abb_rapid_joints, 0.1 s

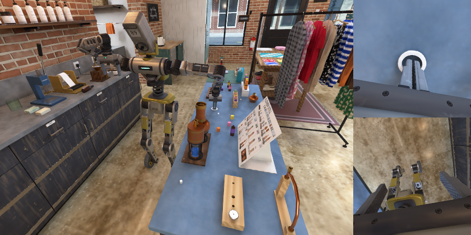R joints 133 41 -95 114 -50 99 -106, 315 -134 436, 0 0 -100, 0 -100 0, 110. L joints 143 92 77 100 100 51 -5, -191 480 16, 0 0 -100, -18 98 0, 4. Torso joints 453. Base. Camera 1204 679 751, -79 -33 -51, -36 93 -4
T_ROB_R: MoveAbsJ [133.3,41.1,-94.5,113.7,-50.3,98.6,-105.6], vmax, fine, tool0;
T_ROB_R: g_MoveTo 110.0;
T_ROB_L: MoveAbsJ [142.9,91.6,76.7,100.3,100.1,51.4,-4.6], vmax, fine, tool0;
T_ROB_L: g_MoveTo 3.7;
Set_torso [452.6];
Set_base [0.0,0.0,0.0];

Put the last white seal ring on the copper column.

T_ROB_L: MoveAbsJ [143.0,91.9,77.0,100.0,100.4,50.9,-4.8], vmax, fine, tool0;
T_ROB_L: g_MoveTo 6.9;
